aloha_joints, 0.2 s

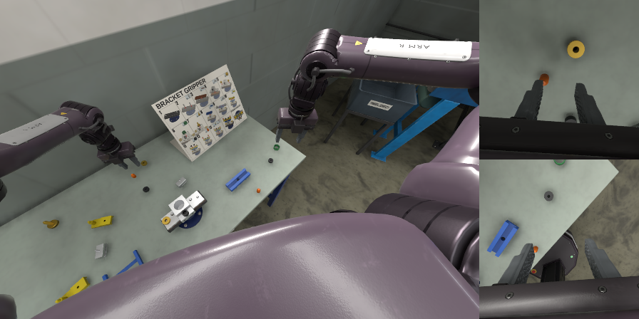R joints 125 62 -125 115 -80 13 -22, 431 -301 232, 0 0 -100, -34 -94 0, 65. L joints 88 31 -117 51 -66 16 -67, 608 325 75, 0 0 -100, 0 -100 0, 40. Torso joints 800. Base. Camera 125 -21 678, 52 -16 -84, -30 -96 0
[1.535, 0.550, -2.036, 0.894, -1.157, 0.271, -1.163, 0.37, 2.174, 1.080, -2.181, 1.999, -1.395, 0.218, -0.376, 0.59, 0.800, 0.000, 0.000, 0.000]

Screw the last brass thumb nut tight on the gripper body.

[1.536, 0.557, -2.034, 0.904, -1.155, 0.267, -1.161, 0.37, 2.176, 1.081, -2.180, 2.004, -1.397, 0.218, -0.372, 0.59, 0.800, 0.006, 0.002, -0.059]
